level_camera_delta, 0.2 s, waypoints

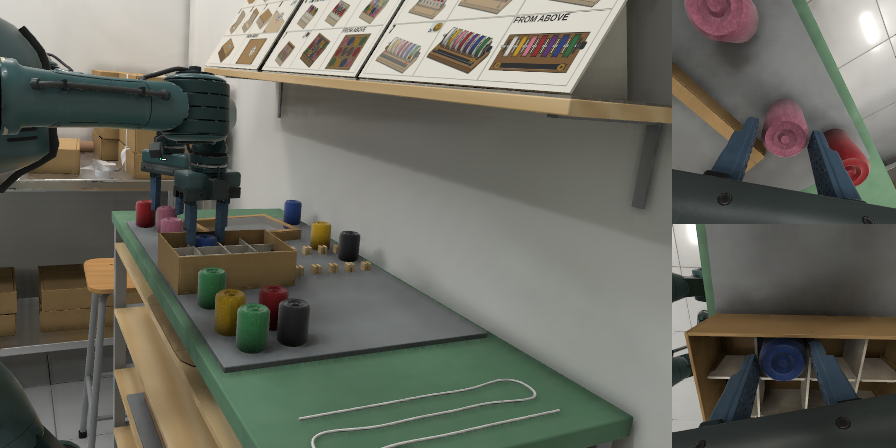R -213 298 1113, -1 100 1, 75 0 66, 48. L -343 301 1347, -2 100 0, -95 -1 31, 48. Base. Camera 369, 2 22 97, 100 -9 0

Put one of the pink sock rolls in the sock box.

R500500500500500500508 L500500500500500500483 B500500500
